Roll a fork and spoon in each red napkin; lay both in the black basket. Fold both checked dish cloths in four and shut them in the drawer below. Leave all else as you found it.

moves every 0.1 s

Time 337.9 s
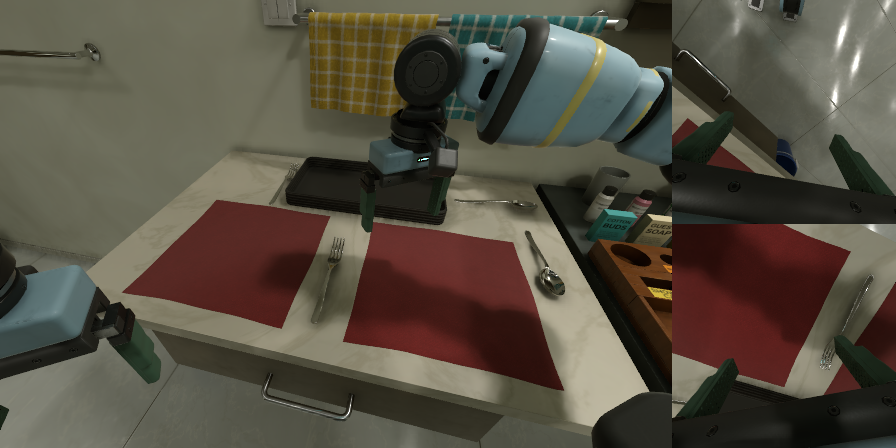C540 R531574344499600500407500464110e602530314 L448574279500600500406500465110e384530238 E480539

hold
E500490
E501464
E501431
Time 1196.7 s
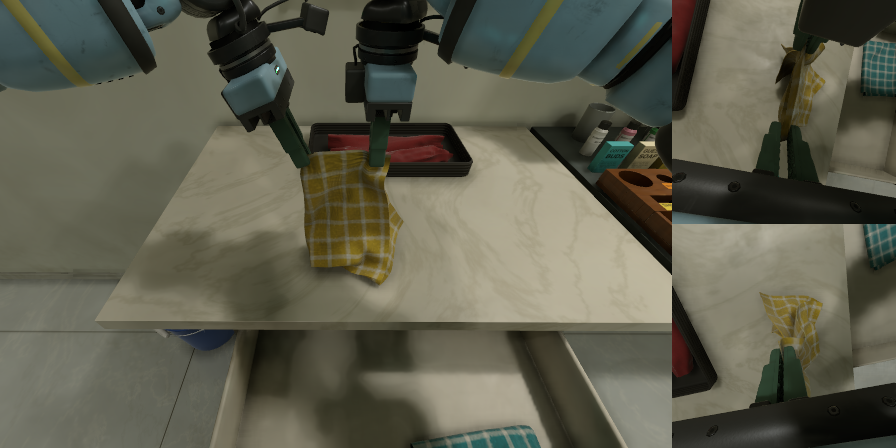C546 R519558340500600499500499400003e580523296 L495558341538593499500499400009e417523292 E500545

R500478492e500483495 L499478492
R500478492e500486495 L499478492
R500479491e501487495 L500479490
R500480488500499499500e501484494 L500479488
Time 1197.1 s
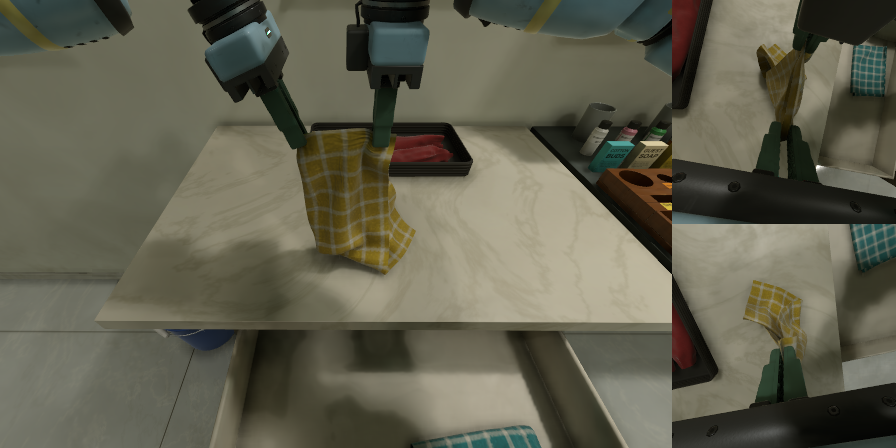C546 R519548336500600499500499400003e580516294 L494549337538593499500499400009e416518290 E500545

R500479487e502481492 L500480487
R500480487500500500500e503483492 L500480487
R500480487 L500480487500501501500
R500481488 L500480488
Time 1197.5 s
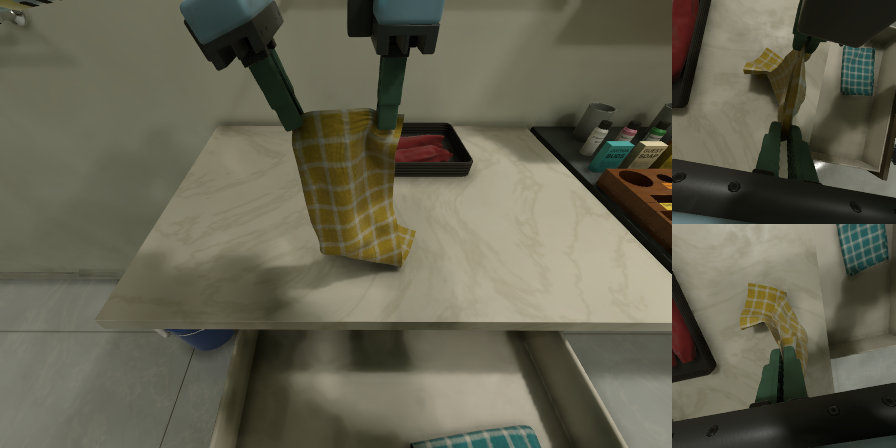C546 R519539330500600499500499400003e581509291 L494540331537593499499499400009e415514288 E500545

R500480488 L500480488500500500500
R500480486 L500481487
R500483483 L499484483
R500487480 L500487479
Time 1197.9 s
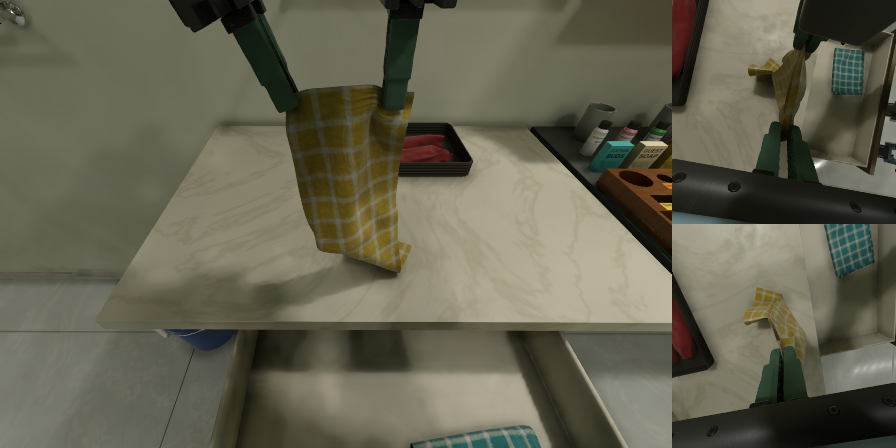C546 R519532323500600499500499400003e582505289 L494532324537593499500499400010e414510286 E500545

R500489478 L500489477
R500489477e507490493 L500489477
R500488477500500500500 L499488478
R500489479 L500489479
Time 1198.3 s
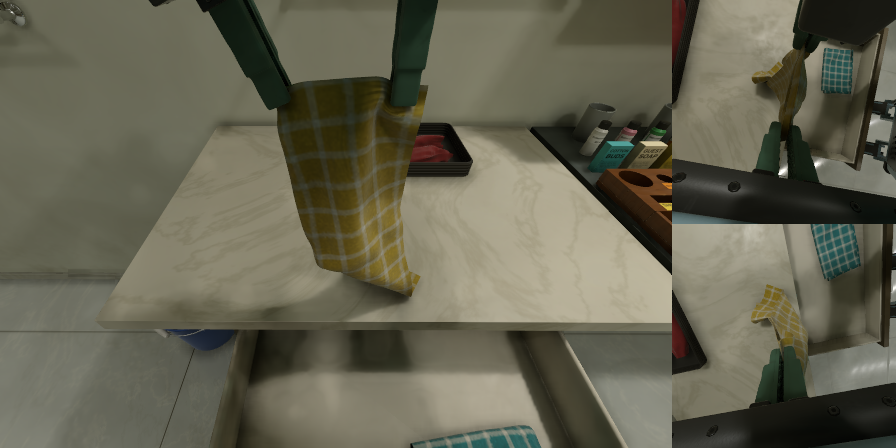C546 R519527313500600500500500400003e585501286 L494527314537593499500499400010e411507283 E500545

R500494487 L500494487
R500498496
hold
L500500500
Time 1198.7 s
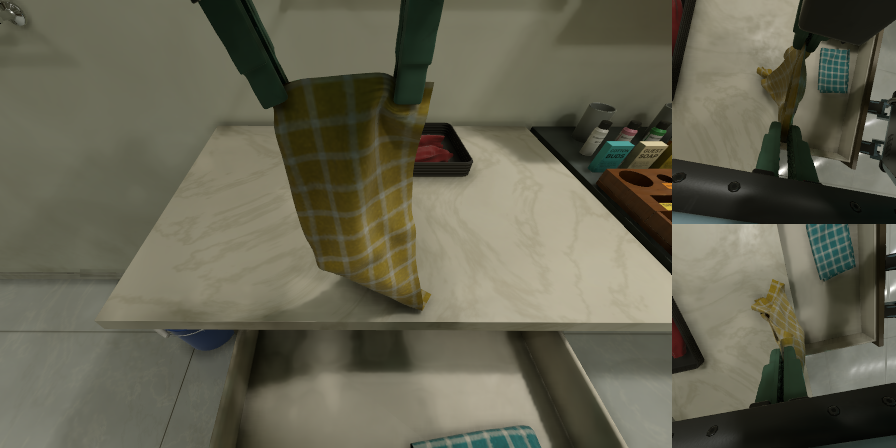C546 R519525311500600499500499400003e585500285 L494526312537593499500499400010e410506282 E500545

L500500499
hold
hold
hold
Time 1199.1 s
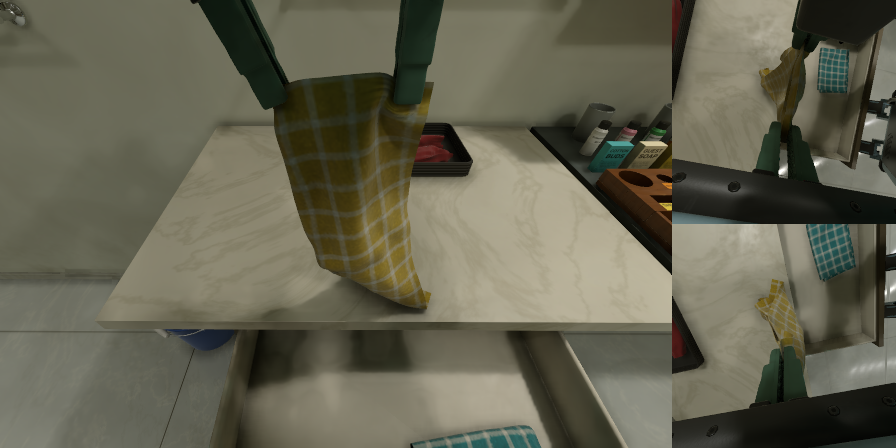C546 R519525311500600499500499400003e585501285 L494526312537593499500499400009e410506282 E500545

hold
hold
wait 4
B494500500
B482500500
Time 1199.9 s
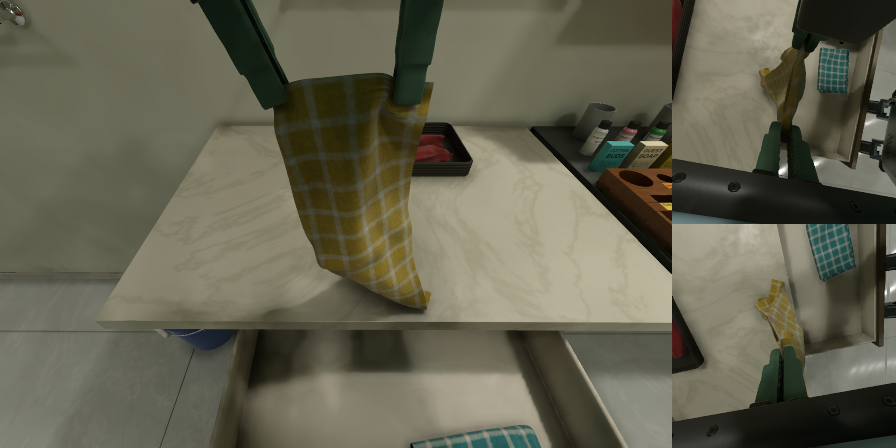C546 R519526311500600499500499400003e585500285 L494526312537593499500498400009e410506281 E500545

B468499500
B456498499
B447498499
R501500499 B441498499
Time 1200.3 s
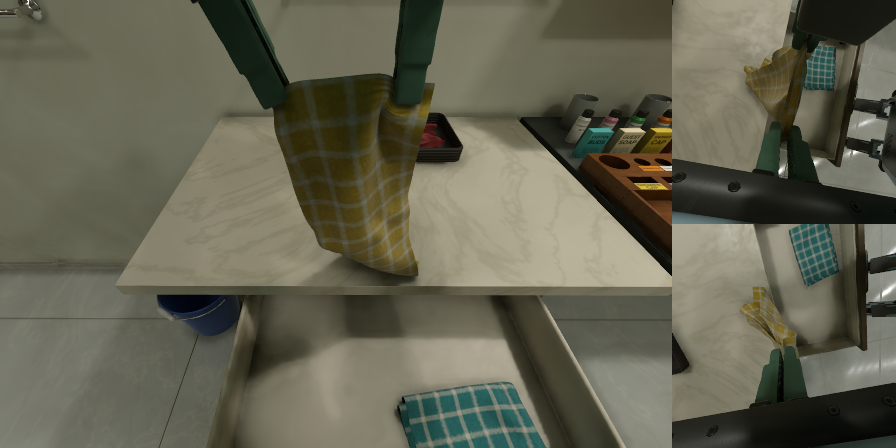C546 R519526311500600499500499400003e585500285 L494526312537593499500499400010e410506282 E500545

B441498500
B443498500
B450499500
B460499499
